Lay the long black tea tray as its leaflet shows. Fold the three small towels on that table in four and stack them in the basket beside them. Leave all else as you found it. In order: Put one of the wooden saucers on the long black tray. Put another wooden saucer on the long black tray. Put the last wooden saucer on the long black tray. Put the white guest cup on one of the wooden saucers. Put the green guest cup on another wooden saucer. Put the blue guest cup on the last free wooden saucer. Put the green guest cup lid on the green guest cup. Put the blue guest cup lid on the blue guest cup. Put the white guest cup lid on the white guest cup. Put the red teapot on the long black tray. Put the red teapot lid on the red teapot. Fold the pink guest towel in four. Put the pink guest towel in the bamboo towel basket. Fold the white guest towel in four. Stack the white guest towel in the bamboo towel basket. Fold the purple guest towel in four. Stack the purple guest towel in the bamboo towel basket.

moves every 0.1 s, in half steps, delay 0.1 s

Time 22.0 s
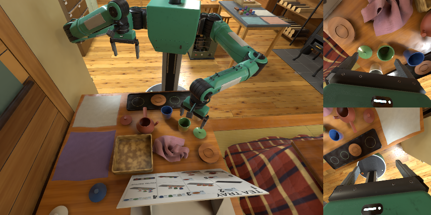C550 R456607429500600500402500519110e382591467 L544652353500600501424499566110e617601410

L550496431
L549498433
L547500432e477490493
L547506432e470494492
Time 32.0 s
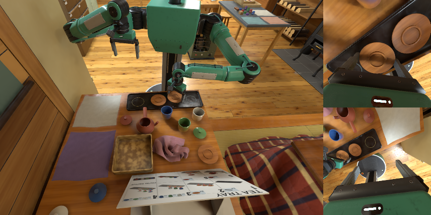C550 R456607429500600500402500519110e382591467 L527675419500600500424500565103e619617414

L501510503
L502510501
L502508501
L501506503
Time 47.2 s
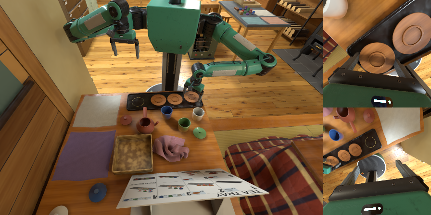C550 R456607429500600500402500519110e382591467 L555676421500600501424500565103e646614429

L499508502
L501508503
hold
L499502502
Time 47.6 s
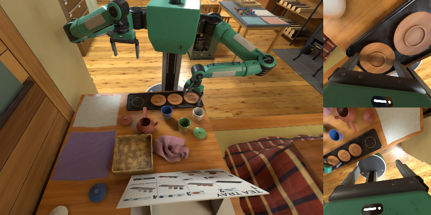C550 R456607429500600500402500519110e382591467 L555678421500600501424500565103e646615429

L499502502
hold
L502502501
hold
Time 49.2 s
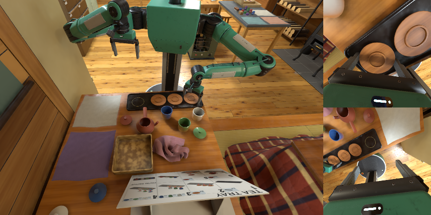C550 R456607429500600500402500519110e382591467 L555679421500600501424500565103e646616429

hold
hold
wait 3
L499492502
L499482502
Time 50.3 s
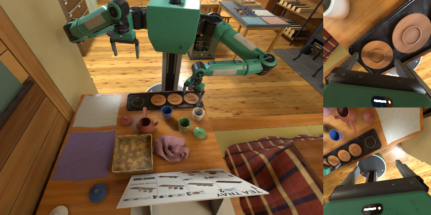C550 R456607429500600500402500519110e382591467 L555671421500600501424500565110e647612428

L501444498
L500444496
L501448485
L502454474500500500497
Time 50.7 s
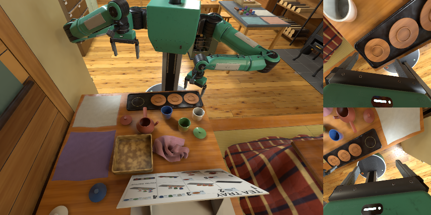C550 R456607429500600500402500519110e382591467 L555659420500600501424499565110e647607427

L502464459
L502476445500500500497e493484492
L503488439e493486492
L504494437497500501497
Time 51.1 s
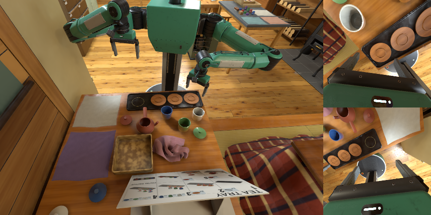C550 R456607429500600500402500519110e382591467 L555653410500600501424499565105e646603426

L504498437
L504500437498500499497
L502500436
L501502438498498499497
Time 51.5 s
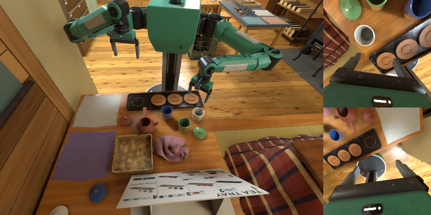C550 R456607429500600500402500519110e382591467 L556652395500600500424500565098e643603424

L504510446
L503516457499500502497
L502520468
L502520479
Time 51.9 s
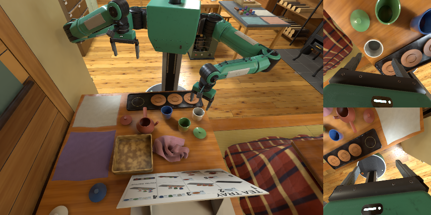C550 R456607429500600500402500519110e382591467 L557655384499600500424499565092e641605422

L502516487498500499500
L501510494
hold
L500500500500500500497
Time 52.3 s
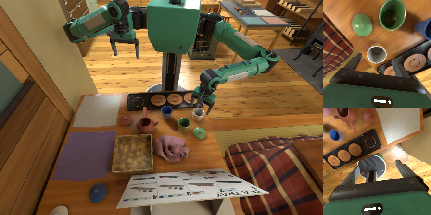C550 R456607429500600500402500519110e382591467 L557659381500600500424500565092e640606422

hold
hold
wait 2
L501504503
L501510503
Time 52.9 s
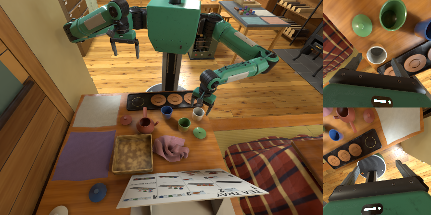C550 R456607429500600500402500519110e382591467 L557659381500600500424500565089e640606422

L501518503
L499522502
L499524502e498504499
L501524503
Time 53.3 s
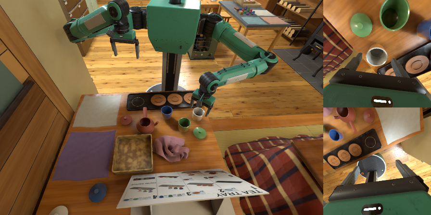C550 R456607429500600500402500519110e382591467 L557663381500600500424500565089e640607422

L501524503
L501522503
L500516500
L500508500
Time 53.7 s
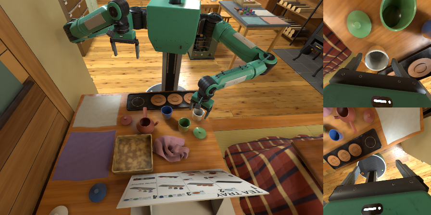C550 R456607429500600500402500519110e382591467 L557669381500600500424500565089e640609423

L501502503
L501500503
hold
hold
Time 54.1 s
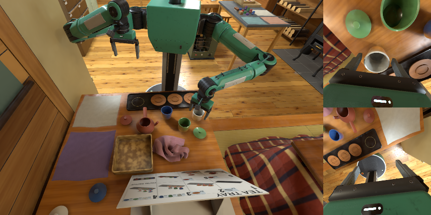C550 R456607429500600500402500519110e382591467 L557670381500600500424500565089e640610423

L499498502500500500497
hold
L501498503500500500497
hold
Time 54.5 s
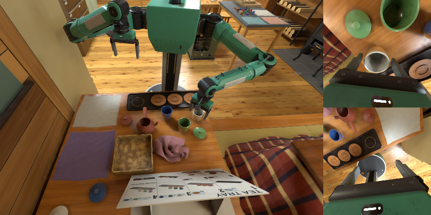C550 R456607429500600500402500519110e382591467 L557670381500600500424500565084e640610423

L499498502500500500497
hold
L500498500498500499497
hold
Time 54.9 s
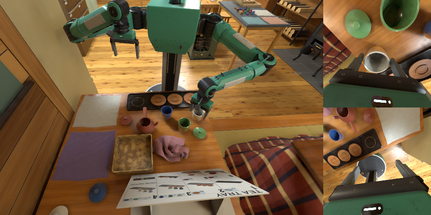C550 R456607429500600500402500519110e382591467 L557670381500600500424500565078e640610423

L501498503500500500497
hold
L501498503500500500497
hold
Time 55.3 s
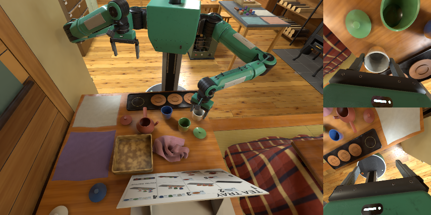C550 R456607429500600500402500519110e382591467 L557670381500600500424500565072e640610423

L500498500499500502497
hold
L501498503500500500497
hold
L499498502500500500497
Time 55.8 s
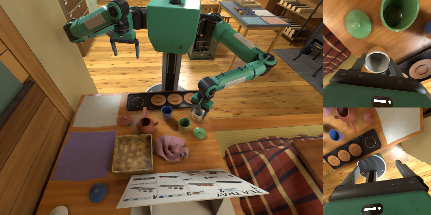C550 R456607429500600500402500519110e382591467 L557670381500600500424500565068e640610423

hold
L499498502500500500497
hold
L501498503500500500497
hold
L500492500
L500482500
L499468502
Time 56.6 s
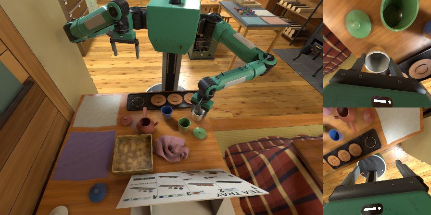C550 R456607429500600500402500519110e382591467 L557668381500600500424500565068e640609423

L501458503
L501450503
L499448502
L497448501
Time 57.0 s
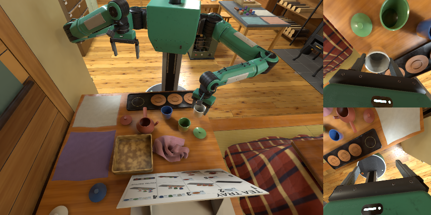C550 R456607429500600500402500519110e382591467 L557658381500600500424500565068e640606422

L498450504
L493450505
L487452509e487478489
L473456518e481476484
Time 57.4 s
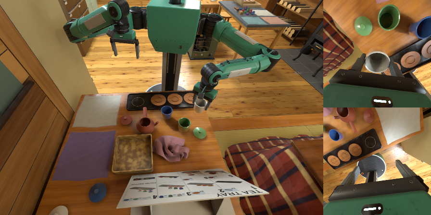C550 R456607429500600500402500519110e382591467 L556648382500600500424500565068e639601421

L460460527e474482481
L445472535
L439482539
L435492542
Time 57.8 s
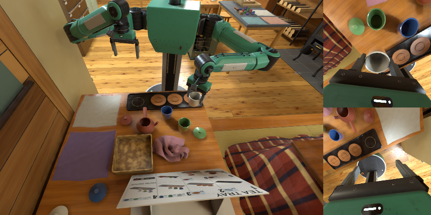C550 R456607429500600500402500519110e382591466 L545642389500600500424500565068e632599416

L434496543
L434498543
L434498543
L434498543
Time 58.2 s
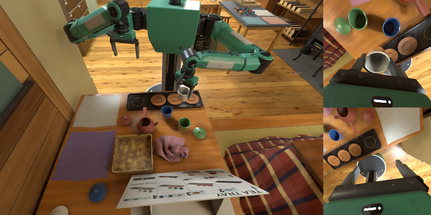C550 R456607429500600500402500519110e382591466 L530642397500600500424500565068e621600411

L436498544
L436498544
L435498542e435498483
L435500542e434494485
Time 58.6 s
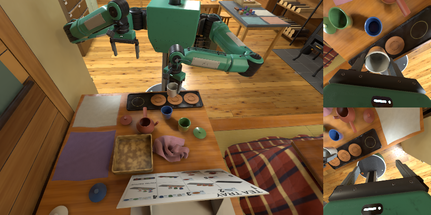C550 R456607429500600500402500519110e382591467 L515642406500600500424500565068e607600407

L437502543e435500488
L444512537
L454522531
L469530523
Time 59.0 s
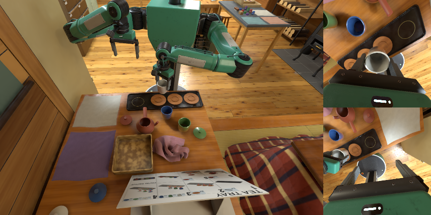C550 R455607429500600500402500519110e382591467 L503645414500600500424500565068e594601405

L481534515
L491538509
L495540506
L496536505
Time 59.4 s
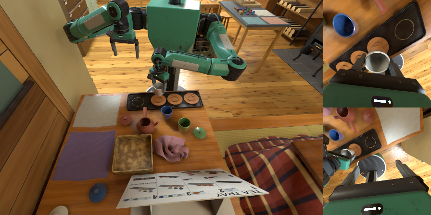C550 R456607429500600500402500519110e382591467 L499654416500600500424500565068e591606405

L498532504
L499520502
L501512503
hold
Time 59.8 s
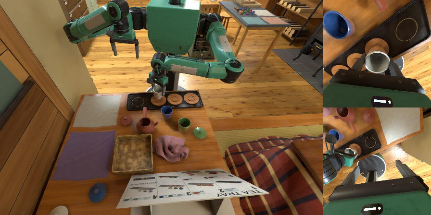C550 R456607429500600500402500519110e382591467 L499659416500600500424500565068e590610405

hold
hold
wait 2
L502502501
L502506501
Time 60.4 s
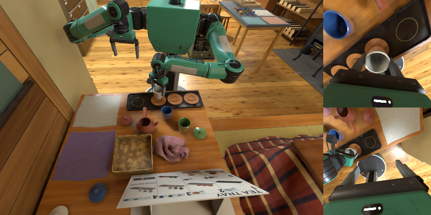C550 R456607429500600500402500519110e382591467 L499660416500600500424500565068e590610406

L501508503
L501508503
L504508502
L504508502
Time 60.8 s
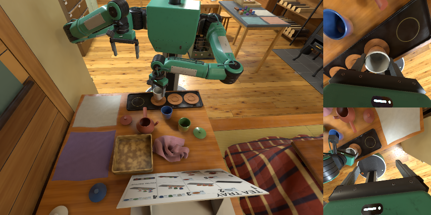C550 R455607429500600500402500519110e382591467 L499662416500600500424500565068e591611406

L504508502
L502508501
L502506501
L501504503
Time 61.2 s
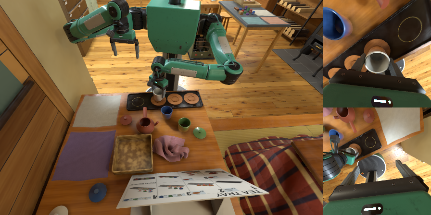C550 R456607429500600500402500519110e382591467 L499664416500600500424500565068e591612406

L501504503
hold
L502500501
L502500501
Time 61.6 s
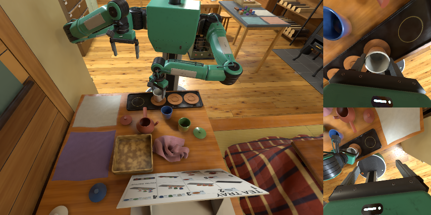C550 R456607429500600500402500519110e382591467 L499665416500600500424500565068e591613406

L502502501
L502502501
hold
L501500503
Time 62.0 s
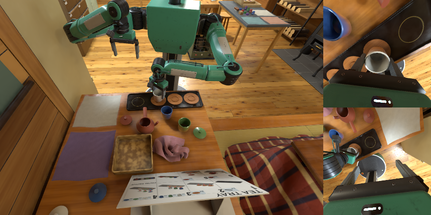C550 R456607429500600500402500519110e382591467 L499666416500600500424500565068e591613406

L501502503
L502498501
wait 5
L501498503500500500522
hold
hold
hold
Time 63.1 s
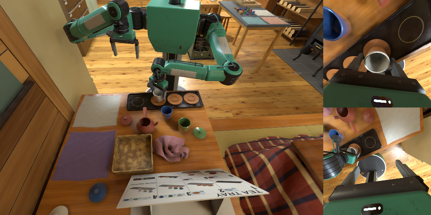C550 R456607429500600500402500519110e382591467 L499666416500600500424500565090e591613406

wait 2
L502492501
L504484502
L504472502
L502462501
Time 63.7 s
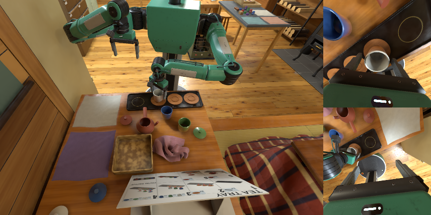C550 R456607429500600500402500519110e382591467 L499664416500600500424500565090e591612406

L502458501
L502456501
L504454495
L510458489
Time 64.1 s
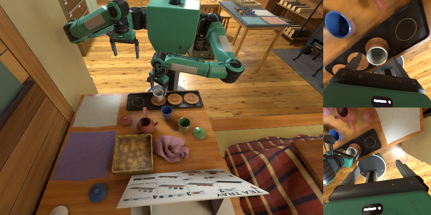C550 R456607429500600500402500519110e382591467 L499655416500600500424500565090e591607405

L520464472
L532472458
L540484446
L543496439
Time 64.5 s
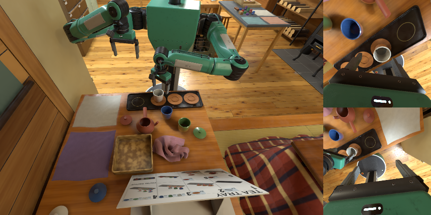C550 R455607429500600500402500519110e382591467 L504648409500600500424500565090e597604405

L544502437498500499500
L542502436
L542502436e535492506
L545502435e535490506
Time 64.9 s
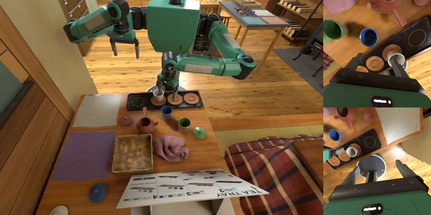C550 R456607429500600500402500519110e382591467 L513648395500600500424500565090e606603407

L544502437
L544502437
L544502437
L544502437
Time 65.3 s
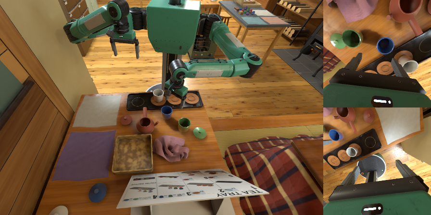C550 R456607429500600500402500519110e382591467 L523649380500600500424500565090e612602408

L542506438
L539512443
L530520457
L521526470
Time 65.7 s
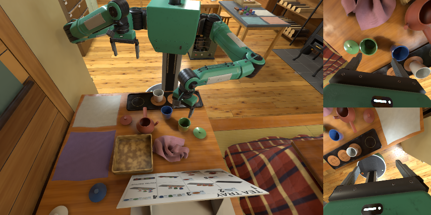C550 R456607429500600500402500519110e382591467 L532651367500600500424500565090e615603409

L514528480
L510526485
L507518490
L504510495
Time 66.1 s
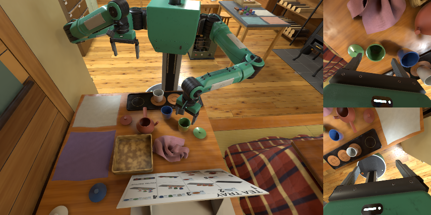C550 R456607429500600500402500519110e382591467 L535658363500600500424500565090e615606409

hold
hold
hold
L502502501
L502508501
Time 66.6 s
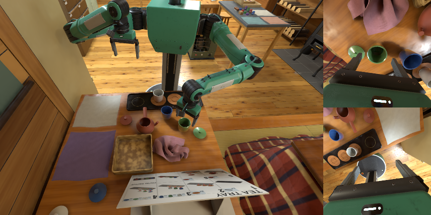C550 R456607429500600500402500519110e382591467 L535658362500600499424501565090e615606410

L502514501
L499518502e494504499
L499520502
L502520501
